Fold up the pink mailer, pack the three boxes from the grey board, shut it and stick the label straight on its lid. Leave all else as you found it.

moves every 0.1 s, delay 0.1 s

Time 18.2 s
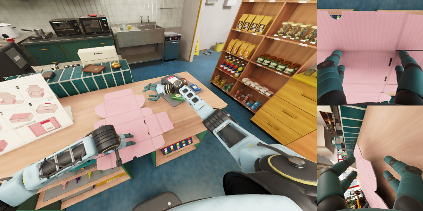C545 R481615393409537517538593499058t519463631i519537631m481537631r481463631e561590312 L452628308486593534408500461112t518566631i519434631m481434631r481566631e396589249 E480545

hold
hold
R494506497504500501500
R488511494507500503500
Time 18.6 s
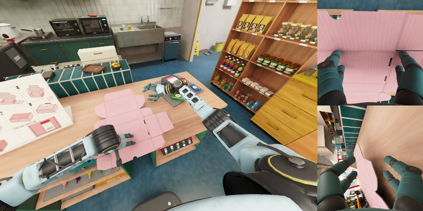C545 R481615393409537517538593499058t519463631i519537631m481537631r481463631e561590312 L452628308486593534408500461112t518566631i519434631m481434631r481566631e396589249 E480545

R481511491
R477506489 Lt501499501
R474502487
R472500487
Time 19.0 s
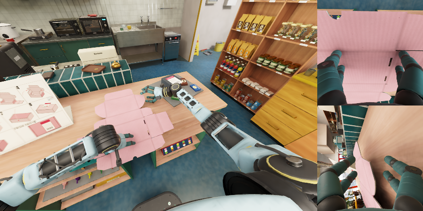C545 R476618391408534519535593505058t519463631i519537631m481537631r481463631e559593310 L452628308486593534408500461112t519566631i519434631m481434631r481566631e396589249 E480545

R472499487e491501500
R473499488e491500500 L500499499501500500500i500501500
R481499490e493499500 L499495500503500501500e498495501
L499489500505500502500
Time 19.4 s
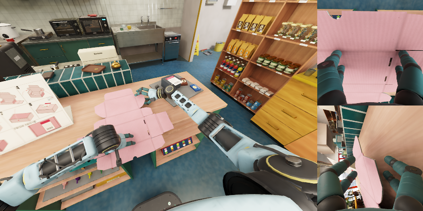C545 R467618387408534520535593505058t519463631i519537631m481537631r481463631e556594310 L452628308486593534408500461112t519566631i519434631m481434631r481566631e396589249 E480545

L499485501507500503500i500501501
R499499498 L498484503509500503500t499500500
L496487508512500505500i500499500
L493491515516500507500
